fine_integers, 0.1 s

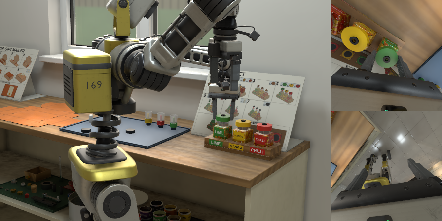R 279 -197 1180, 0 0 -100, 0 -100 0, 110. L 500 202 972, 0 0 -100, -78 63 0, 55. Base. Camera -405 -1454 1427, 37 90 -23, 93 -37 1
27914,-19678,117951,-31397,28,-23,11000,49989,20239,97167,13488,-28343,-46,5494,0,0,0

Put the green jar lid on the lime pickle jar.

27913,-19681,117951,-31397,28,-23,11000,49987,20237,97070,7431,-30503,-53,4935,-7,0,0
